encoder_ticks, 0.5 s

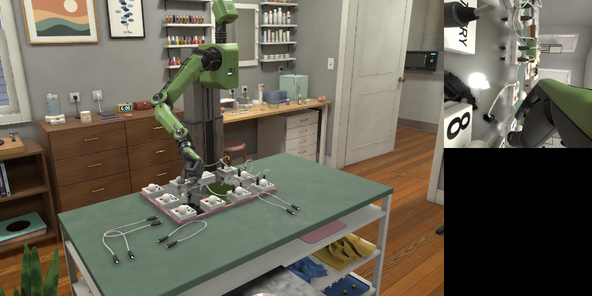R joints -9 57 72 -16 2, 460 -668 905, 23 -78 -58, 97 26 4, 12, tips 15 28 124, 15 66 125, 6 43 74, -10 40 66. Torso joints 776. Base. Camera 1385 -1508 1415, -64 71 -29, 75 66 -2
1941,2695,2868,1862,2066,12,15,28,124,15,66,125,6,43,74,-10,40,66,776,0,0,2048

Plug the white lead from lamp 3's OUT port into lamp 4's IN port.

1999,2620,2750,1963,1993,12,15,27,124,15,66,125,6,43,74,-10,40,66,776,0,0,2048
